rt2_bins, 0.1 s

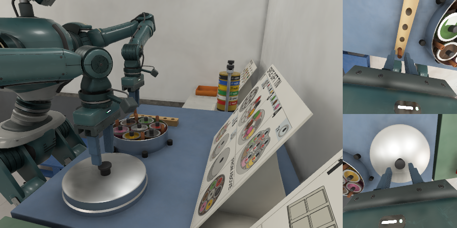R 407 -243 91, -1 0 -100, 1 -100 0, 45. L 311 157 68, 0 -1 -100, -1 -100 1, 25. Base. Camera 676 -642 365, -24 90 -36, 97 26 0

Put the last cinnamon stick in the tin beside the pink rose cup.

0 128 128 128 128 128 128 150 128 128 128 128 128 128 254 128 128 128
